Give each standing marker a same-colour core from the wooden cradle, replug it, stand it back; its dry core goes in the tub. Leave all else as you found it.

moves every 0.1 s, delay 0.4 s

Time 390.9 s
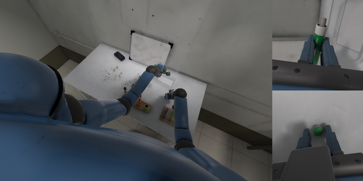C560 R566706350496593537599500511034e557648250 L560682400556562555462578451019e480641303

R495497451502515499500 L502505498511499515500
R495498448502516500500 L501506498511499516500
R495498448501516500500 L501505498511499516500
R495498448501515500500 L502505498512499515500
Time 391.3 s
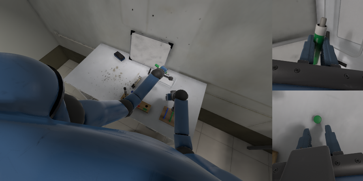C560 R565700339502592538600499495030e554651238 L561685399542563566445575463019e484640301

R496499448501515500500 L502505498512499515500
R496499450501515500500 L500503499511499515500
R496498455501513500500 L499500500511499515500
R497498469501509500500 L499499500511499515500
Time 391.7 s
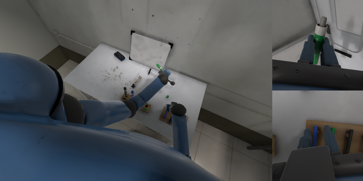C560 R563699317512591539596499471030e552652214 L562688399526558577429566475019e489639300

R498500484501505500500 L498499501509499514500
R499501494500502500500 L499498502506500509500
L499499501504500505500
hold
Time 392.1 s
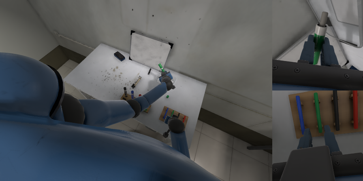C560 R561698299519591537589500455030e554649199 L562689398515550586417553483019e493637300

R500499500
hold
hold
hold
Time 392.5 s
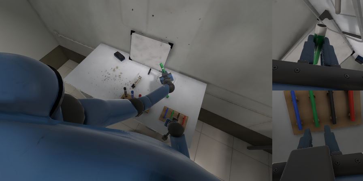C560 R561699296520591537588500452030e555647194 L561688398508543590411544487019e497634300

R499501500500500500494
R499503500
R499508501500499500500
R500512502
R501514503
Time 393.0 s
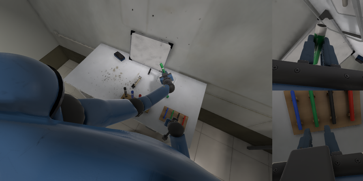C560 R561698296520591537588500452030e555647194 L561688399508543590411544487019e497634300

R501516503
R501515503
R502513502
R501508501
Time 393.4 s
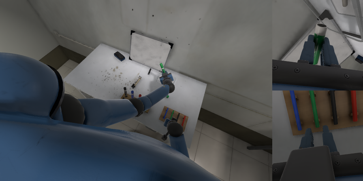C560 R561702297520591537588500453024e555648195 L561688399508543590411544487019e497634300

R500504500
R500501500
hold
R500500500500500500484
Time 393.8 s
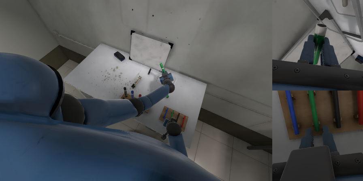C560 R561708298520591537588500453024e554648196 L561688398508543590411544487019e497634300

R500500500
hold
hold
hold
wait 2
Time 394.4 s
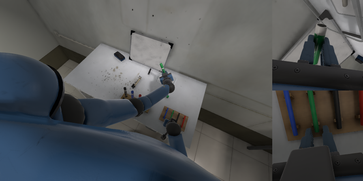C560 R561710298520591537588500453024e554648197 L561688399508543590411544487019e497634300

hold
R500495500 L498498502
R500489500 L496496504
R500480500500499500500 L491492507
R500472502499497500500 L488490510499501498500
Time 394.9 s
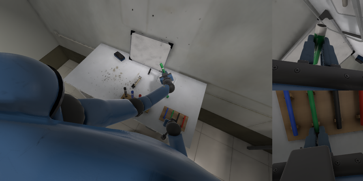C560 R561710298520591537588500453009e554648197 L561688399508543590411544487019e497634300

R503471508498493500500 L490491507496502494500
R506474516498488500500 L494492500493504490500
R509478524497484500500 L499490483491505488500
R511480529497482499500 L503488467490505486500
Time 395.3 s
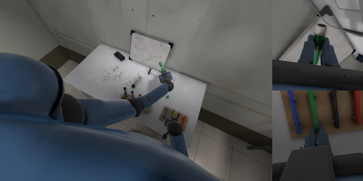C560 R561703298519591538589500454009e554648196 L559686401509543590411545487019e495635300

R512481531497481499500 L504487460490506485500
R513481530496481500500 L505487460490506485500
R513482530496482500500 L504492472489506485500
R512482530497482499500 L504497486489506485500
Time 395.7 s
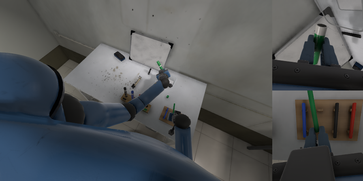C560 R565692306512592537596499472009e551650203 L557681397522551583418556486019e487641296

R512482530497481499500 L504500495489506485500
R513482530496481500500 L504501498489506485500
R513481530496481500500 L503500498489506485500
R512481530497482500500 L503499497490506485500
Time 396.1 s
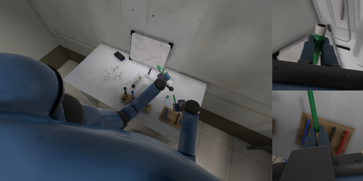C560 R570684320502594534600498501009e553652223 L559677383541557571432571483019e476647287

R510482530497482500500 L503499497490506485500
R508485530497483500500 L503499497489506486500
R503490526498488500500 L503498497489506486500
R498495519499494500500 L503498498491505487500
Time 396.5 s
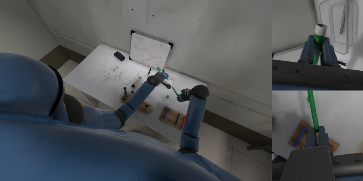C560 R576676333493596528595498530009e558650243 L560677381560556557447581475019e473648287

R497499510500497499500 L502498498494504491500
R498500504 L500498499496502495500
L500499499498501498500
hold
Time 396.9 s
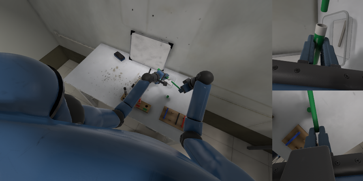C560 R579670346487597522586501550009e564642261 L561677380577549541464587465019e470648290

hold
hold
hold
R499500501
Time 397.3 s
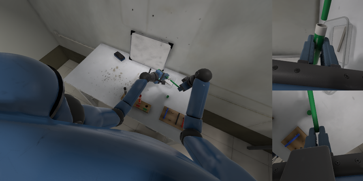C560 R578670347487597522586500551009e564642263 L562676380580546538467587462019e470647291

R498500503500500501500
R497500507
R495501510
R491503514
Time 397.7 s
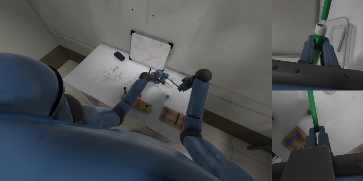C560 R578671347487597522586500551009e564642262 L562676380580547538467587462019e470647291

R488504518
R486504521
R486504522
R486504522
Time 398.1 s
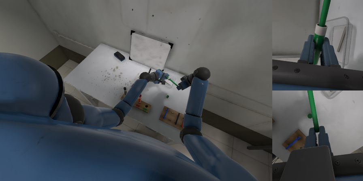C560 R576671351486597522586500551009e564641265 L562676380580547538467587462019e470647291

R488503520
R491502514
R495501508501500500517
R498500503
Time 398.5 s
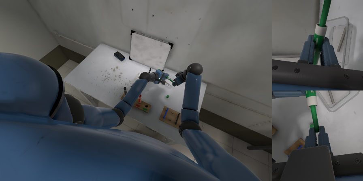C560 R570674361487597522586501551009e563637273 L562676380580547538467587462019e470647291

L500499499
hold
R500500500
hold
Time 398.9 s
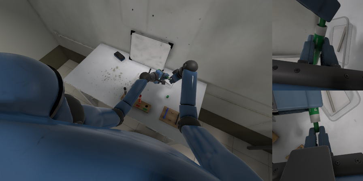C560 R567674366487597522586500551009e562635276 L562676380580547538467587462019e470647291

hold
hold
R502498496500500500508
R505497491
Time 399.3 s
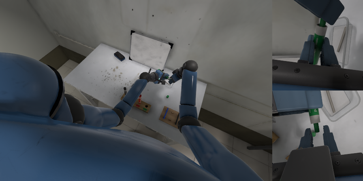C560 R567674366486597522586500551026e562635276 L562676380580547538467587462019e470647291

R512496481500501500500
R516496473500502500500 L500500499499500499500
R513503474502506501500 L500500499496500497500
R506513479503511501500 L499499498492499496500
R497528486503514501500 L495497496488498494500
